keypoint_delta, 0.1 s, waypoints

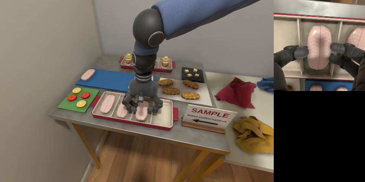R 23 449 375, 0 100 0, -98 0 20, 45, tips 0 -35 159, 15 32 160, -15 33 160. Base. Head -2 41. Camera 476, 0 66 75, 100 0 0

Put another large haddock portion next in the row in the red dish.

R500499500486500504515500498t500504498i500496499m500497499 B500500500 E501500
